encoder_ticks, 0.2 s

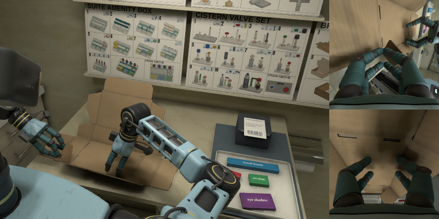R joints 66 22 -68 89 -104 84 61, 483 13 24, 0 34 -94, -100 -1 0, 52, tips 19 -35 131, 19 34 131, -19 35 131, -19 -34 131. L joints 98 69 -115 95 -37 59 -94, 468 217 49, 0 -75 -66, -13 -66 74, 0, tips 18 4 131, 19 -9 131, -19 -8 130, -19 6 130. Torso joints 653. Base. Camera -146 -289 690, 82 18 -55, 24 -97 2
2793,2293,1278,3066,867,3006,2744,52,19,-35,131,19,34,131,-19,35,131,-19,-34,131,3163,2828,743,3132,1624,2723,981,0,18,4,131,19,-9,131,-19,-8,130,-19,6,130,653,0,0,2048

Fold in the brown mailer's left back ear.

2783,2294,1274,3060,862,2992,2736,50,19,-34,131,19,33,132,-19,34,131,-19,-34,131,3142,2749,738,2964,1686,2791,902,0,18,1,130,19,-4,129,-19,-7,130,-19,5,130,652,0,0,2048
